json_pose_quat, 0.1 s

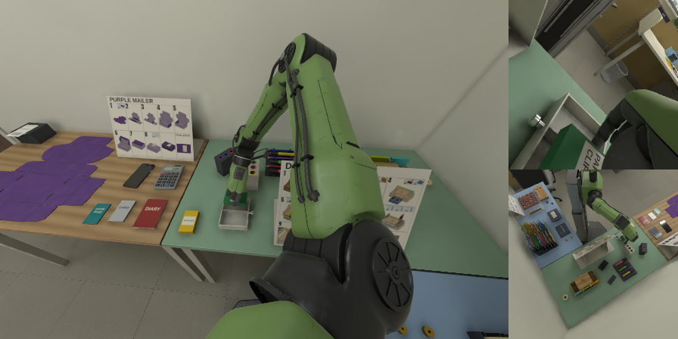R 404 -295 72, 22 14 -96, -57 82 -1, 32, tips 15 14 124, 16 76 125, 6 45 62, -10 43 56. Base. Head -49 46. Camera 103 -61 608, 46 -52 -72, -75 -66 0
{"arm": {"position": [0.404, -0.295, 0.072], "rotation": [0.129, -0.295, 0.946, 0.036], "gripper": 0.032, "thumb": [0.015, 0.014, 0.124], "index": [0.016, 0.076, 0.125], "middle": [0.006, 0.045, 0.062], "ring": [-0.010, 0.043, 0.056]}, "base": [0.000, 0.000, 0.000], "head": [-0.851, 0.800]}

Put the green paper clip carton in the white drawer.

{"arm": {"position": [0.401, -0.296, 0.069], "rotation": [0.128, -0.324, 0.937, 0.040], "gripper": 0.016, "thumb": [0.015, 0.026, 0.123], "index": [0.016, 0.064, 0.123]}}
